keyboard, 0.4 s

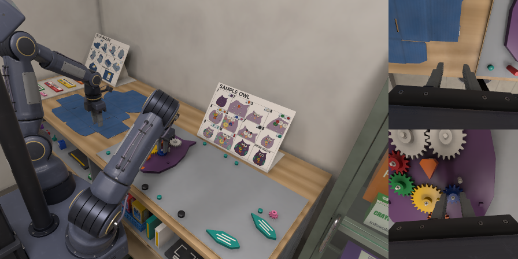R -98 745 964, 0 100 0, 83 0 -56, 26. L -416 687 1071, 0 100 0, 74 0 -67, 38. Base. Camera 799, 4 55 84, 100 -7 0

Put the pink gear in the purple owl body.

R> d40 r28 s29 q1 z4
